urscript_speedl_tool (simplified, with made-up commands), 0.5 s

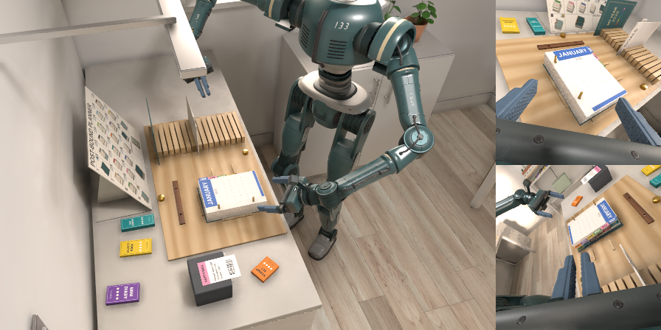R -138 943 1274, 36 47 -81, -90 41 -17, 9. L 86 1050 889, -79 46 39, 41 -7 91, 110. Base. Camera 1199, 1 72 70, 100 -2 0

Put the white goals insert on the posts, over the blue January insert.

right: speedl(in_tool([-0.153, 0.121, -0.150, -0.24, -0.30, -0.54]), a=5)
right: rq_move(233)
left: speedl(in_tool([0.000, 0.000, 0.000, 0.00, 0.00, 0.00]), a=5)
left: rq_move(0)
set_base([0.000, 0.000, 0.000])
